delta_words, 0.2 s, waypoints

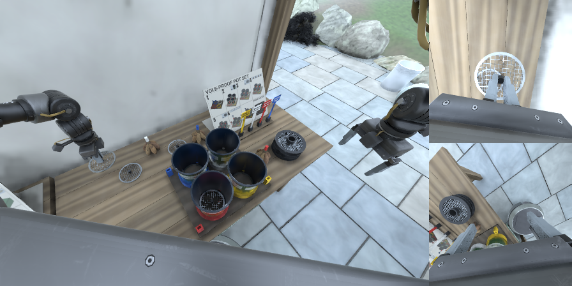R 465 435 274, 0 100 0, 20 0 -98, 110. L -515 601 366, -14 99 -6, -39 0 92, 13. Base. Camera 751, 0 80 60, 100 0 0

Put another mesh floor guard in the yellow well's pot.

R right 0 L right 54 up 17 away 4 cw 3 close 13 B500500500
